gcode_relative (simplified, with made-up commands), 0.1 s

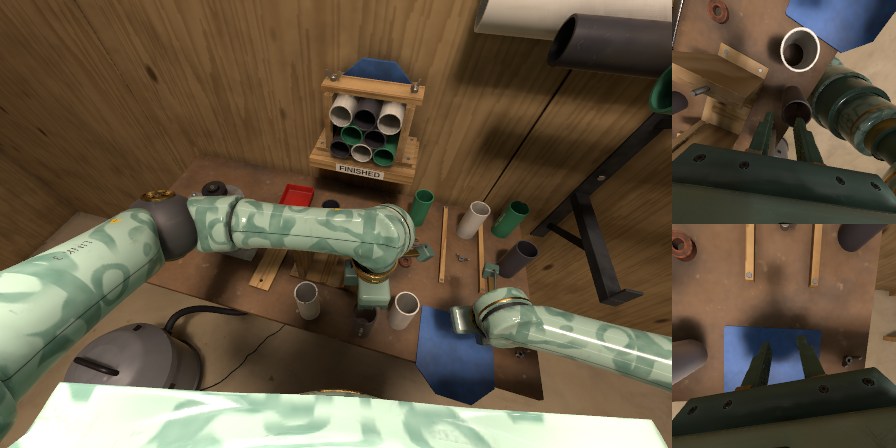R 314 -278 54, 28 -16 -95, 4 -98 18, 36. L 320 -44 150, 0 0 -100, -100 -4 0, 29. Base. Head 3 54. Camera 114 4 664, 59 3 -81, 5 -100 0

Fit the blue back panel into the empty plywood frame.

T1 G91 G1 X-20.0 Y3.4 Z1.0 A-4.7 B-5.2 C4.9 S35.6
